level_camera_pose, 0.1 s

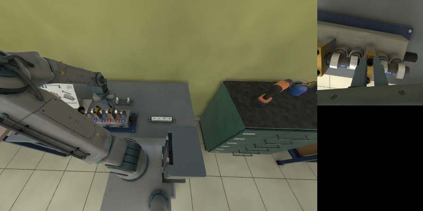R -315 569 409, 0 100 0, 97 0 23, 10. Base. Head -89 54. Camera 766, 0 81 58, 100 0 0
R421642352500600500597500523010 B500500500 E500500

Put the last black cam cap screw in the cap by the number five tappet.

R421644352500600500597500523021
